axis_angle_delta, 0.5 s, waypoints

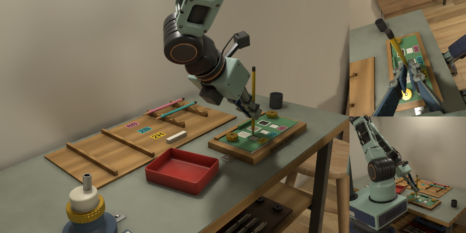R 359 30 87, -2 -72 -70, -100 1 1, 7. Base. Camera -62 663 396, 67 -63 -39, -70 -71 -6

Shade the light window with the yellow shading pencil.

position: 0.0 1.2 -0.1; rotation: 0.46 -0.83 0.31 0.7; gripper: 0.0
base: 0.0 0.0 0.0
